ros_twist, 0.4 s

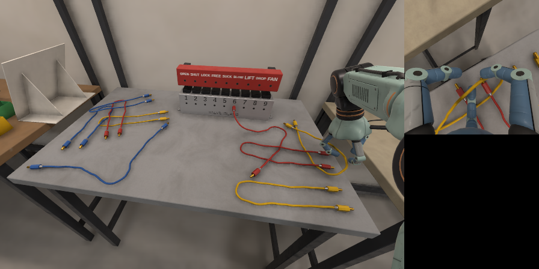R 509 -191 912, -19 -36 -91, -50 84 -23, 37, tips 0 -27 133, 22 13 133, -23 13 133. Base. Camera 92 222 1318, 75 11 -66, 14 -99 0

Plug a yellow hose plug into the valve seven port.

twist: {linear: {x: 0.024, y: 0.047, z: 0.042}, angular: {x: -0.24, y: -0.24, z: -0.26}}
gripper: {position: 0.021}
thumb: {thumb_x: 0.000, thumb_y: 0.006, thumb_z: -0.005}
index: {index_x: -0.022, index_y: -0.015, index_z: -0.011}
middle: {middle_x: 0.023, middle_y: -0.013, middle_z: -0.009}
cmd_vel: {linear: {x: 0.000, y: 0.000}, angular: {z: 0.000}}
